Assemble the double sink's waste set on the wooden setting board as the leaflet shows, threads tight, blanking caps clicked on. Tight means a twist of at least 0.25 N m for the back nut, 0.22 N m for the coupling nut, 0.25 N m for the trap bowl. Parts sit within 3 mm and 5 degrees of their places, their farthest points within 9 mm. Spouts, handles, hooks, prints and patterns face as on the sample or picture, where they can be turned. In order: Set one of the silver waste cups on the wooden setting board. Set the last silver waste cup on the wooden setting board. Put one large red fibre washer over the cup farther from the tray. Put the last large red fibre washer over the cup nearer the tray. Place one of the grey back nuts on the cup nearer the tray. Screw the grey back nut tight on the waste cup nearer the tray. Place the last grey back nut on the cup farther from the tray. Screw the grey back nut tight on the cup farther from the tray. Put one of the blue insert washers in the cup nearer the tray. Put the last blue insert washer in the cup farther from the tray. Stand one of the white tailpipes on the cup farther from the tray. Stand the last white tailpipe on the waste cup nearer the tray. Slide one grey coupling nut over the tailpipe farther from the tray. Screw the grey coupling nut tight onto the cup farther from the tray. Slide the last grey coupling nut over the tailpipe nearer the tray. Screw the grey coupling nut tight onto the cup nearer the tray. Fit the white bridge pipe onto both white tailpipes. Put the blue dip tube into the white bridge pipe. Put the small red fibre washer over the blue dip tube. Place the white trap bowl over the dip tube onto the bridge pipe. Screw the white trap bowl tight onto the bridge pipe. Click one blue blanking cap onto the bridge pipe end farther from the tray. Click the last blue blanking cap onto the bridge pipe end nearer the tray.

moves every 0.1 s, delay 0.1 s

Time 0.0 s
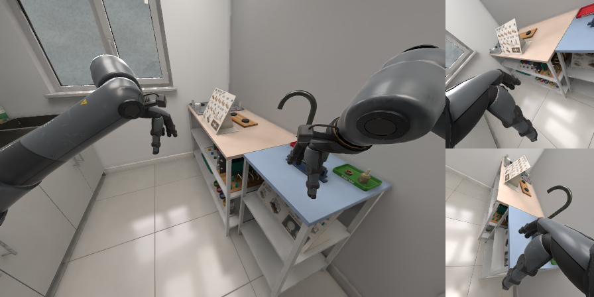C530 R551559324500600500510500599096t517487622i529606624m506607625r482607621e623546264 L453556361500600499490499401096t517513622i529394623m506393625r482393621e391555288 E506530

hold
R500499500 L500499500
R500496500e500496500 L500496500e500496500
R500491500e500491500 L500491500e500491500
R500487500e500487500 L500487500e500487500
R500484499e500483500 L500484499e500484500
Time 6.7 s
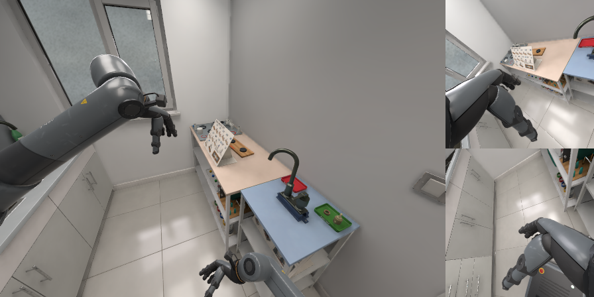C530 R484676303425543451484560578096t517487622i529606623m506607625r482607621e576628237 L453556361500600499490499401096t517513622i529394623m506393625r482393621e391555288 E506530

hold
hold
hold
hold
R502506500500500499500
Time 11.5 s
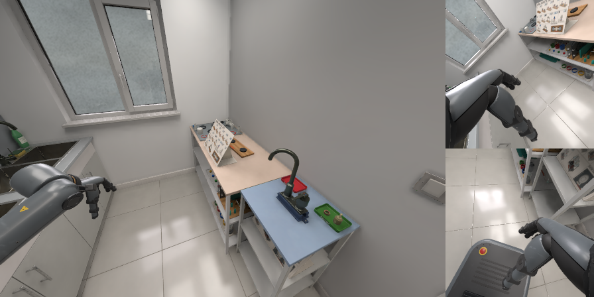C530 R522750262459585467518543589096t517487622i529606623m506607625r482607621e569628213 L391610345500600500520500402096t517513622i529394623m506393625r487454596e379584234 E506530

hold
Lr500501494
Lr500500495 E502501
Lr500499496 E518506
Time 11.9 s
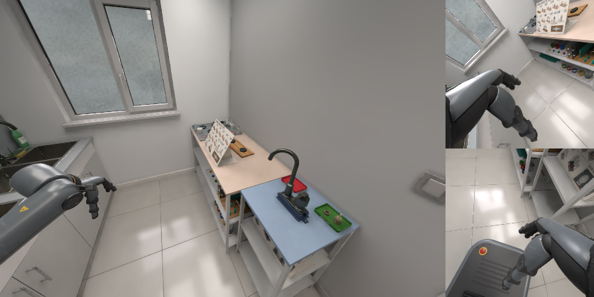C530 R522750262459585467518543589096t517487622i529606623m506607625r482607621e569628213 L391610345500600500520500402096t517513622i529394623m506393625r487461570e379584234 E506530

E546515
E580526
E609535
E626541
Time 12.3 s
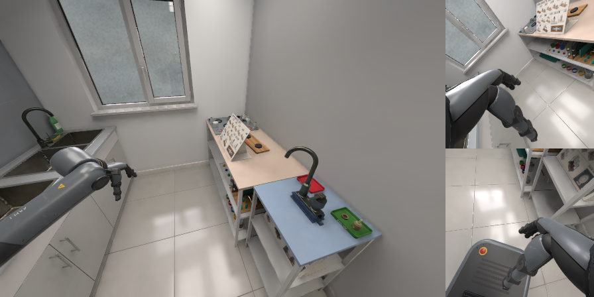C534 R529749257453585477536543583096t517487622i529606623m506607625r482607621e564627200 L418609367500600500498500400096t517513622i529394623m506393625r487460567e383582261 E518534

E626541
E609536
E579526
hold
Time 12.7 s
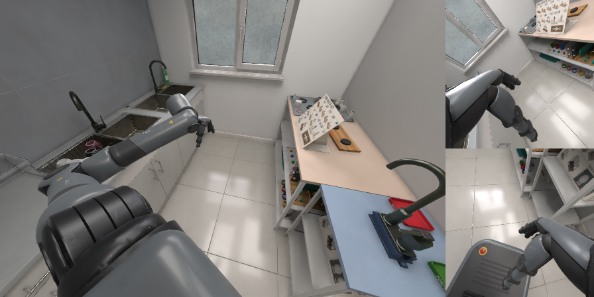C544 R539745242447585503572543554096t517487622i529606623m506607625r482607621e541624175 L497605392500600500449500414096t517513622i529394623m506393625r487460567e414579318 E548544

hold
hold
hold
hold
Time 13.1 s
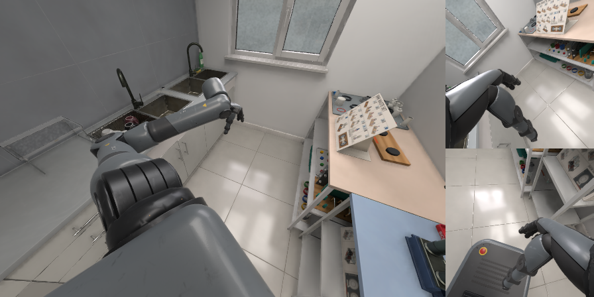C546 R540745239448585508578543546096t517487622i529606623m506607625r482607621e535623172 L514605392500600500440500420096t517513622i529394623m506393625r487460567e424578327 E554546

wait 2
B500500499
B500500496
B499500490
B498500484
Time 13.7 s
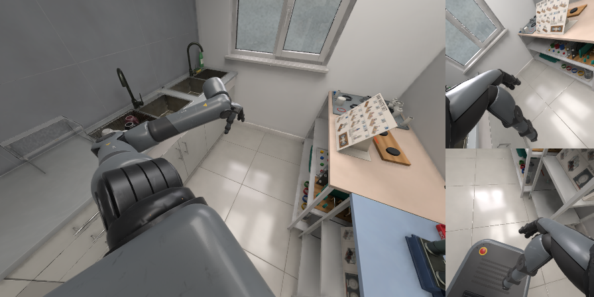C546 R540745239448585508578543546096t517487622i529606623m506607625r482607621e535623171 L514605392500600500440500420096t517513622i529394623m506393625r487460567e424578327 E554546

B498500478
L501500499 B498500473
B497500468
B496500464
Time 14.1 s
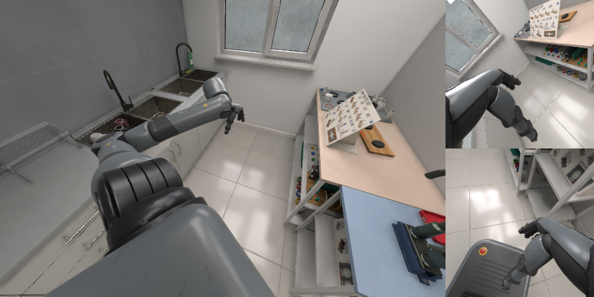C546 R540745239448585508578543546096t517487622i529606623m506607625r482607621e535623172 L514605392500600500440500420096t517513622i529394623m506393625r487460567e424578327 E554546

B496500459
L500499499 B496500454
R500500499500501500500 B495500449
L501500500 B494500445
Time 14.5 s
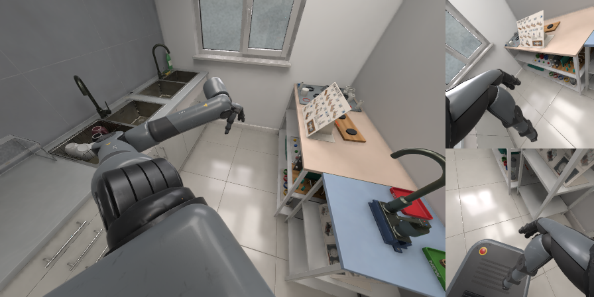C546 R540745239448585509578543545096t517487622i529606623m506607625r482607621e535623171 L515605392500600500440500420096t517513622i529394623m506393625r487460567e424578327 E554546

L501500500 B494500441
B494500437
R500500500 B494500434
B493500430
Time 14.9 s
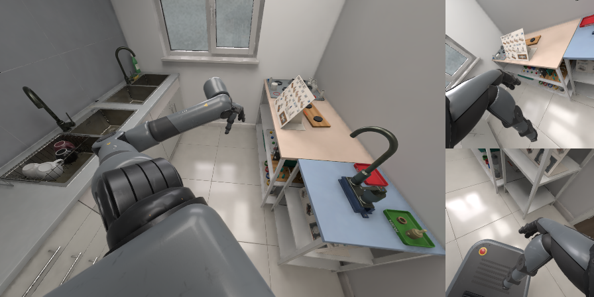C546 R540745239448585509578543545096t517487622i529606623m506607625r482607621e535623171 L515605392500600500440500420096t517513622i529394623m506393625r487460567e424578327 E554546

B493501426
B492501424
B492501421
B492501420
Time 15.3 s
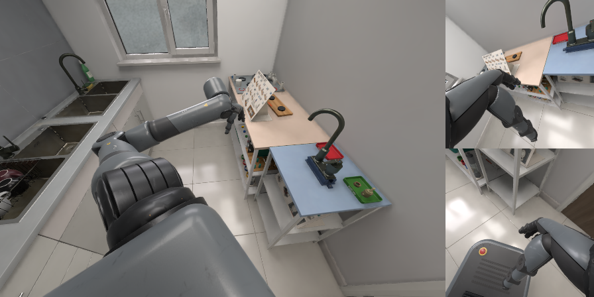C546 R540745239448585509578543545096t517487622i529606623m506607625r482607621e534623171 L515605392500600500440500420096t517513622i529394623m506393625r487460567e424578327 E554546

B492501417
L501500500 B492501415
B492501413
B492501414
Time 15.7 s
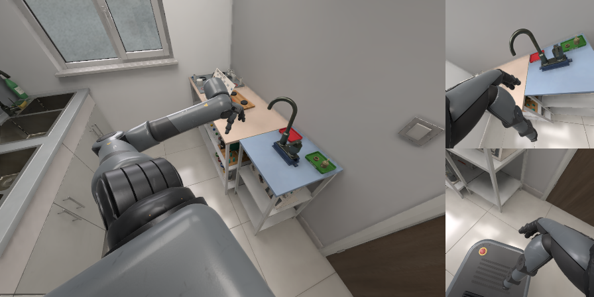C546 R540745239448585509578543545096t517487622i529606623m506607625r482607621e535623171 L515605392500600500440500420096t517513622i529394623m506393625r487460567e424578327 E554546

B491501414
B491501413
B492501413
B492501414
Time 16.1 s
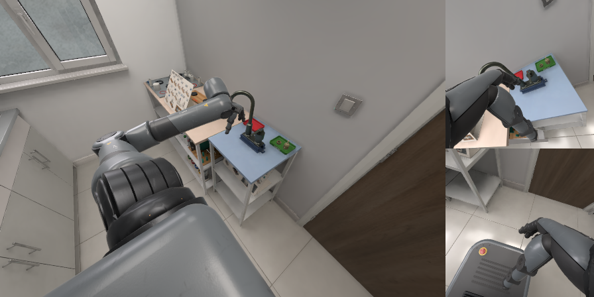C546 R540745239448585509578543545096t517487622i529606623m506607625r482607621e535623172 L515605392500600500440500420096t517513622i529394623m506393625r487460567e425578327 E554546

B492501415
B492501415
B492501416
B492501419
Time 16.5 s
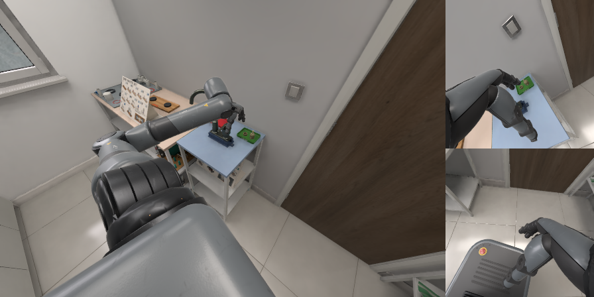C546 R540745239448585509578543545096t517487622i529606623m506607625r482607621e534623171 L515605392500600500440500420096t517513622i529394623m506393625r487460567e424578327 E554546

B492501421
B492501423
B493501426
B494501429
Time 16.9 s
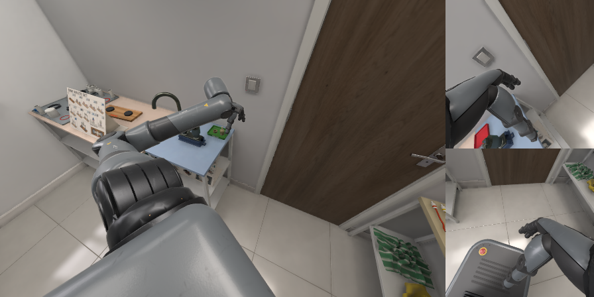C546 R540745239448585509578543545096t517487622i529606623m506607625r482607621e535623172 L515605392500600500440500420096t517513622i529394623m506393625r487460567e424578327 E554546

B494501432
L500500500 B494501437
B494501440
B494501444
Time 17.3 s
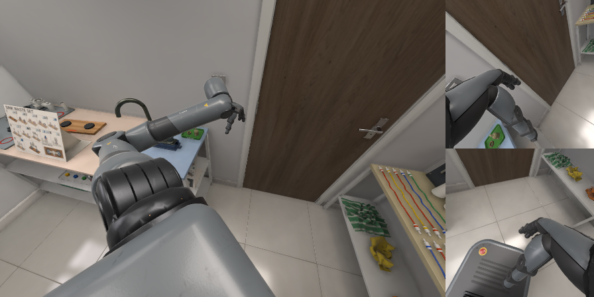C546 R540745239448585509578543545096t517487622i529606623m506607625r482607621e534623171 L515605392500600500440500420096t517513622i529394623m506393625r487460567e424578327 E554546

L499500500 B495501448
L499500500 B496501453
B496501457
B496501462
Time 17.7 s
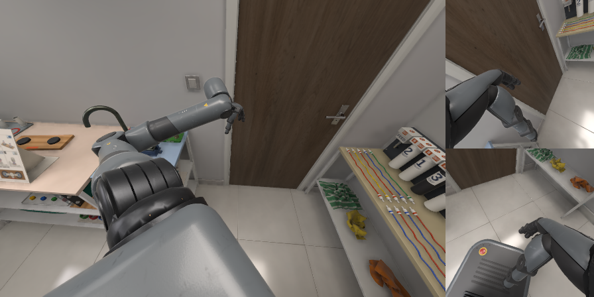C546 R540745239448585509578543545096t517487622i529606623m506607625r482607621e534623171 L515605392500600500440500420096t517513622i529394623m506393625r487460567e424578327 E554546

B497501466
B498501472
L499500500 B498501477
B498501482
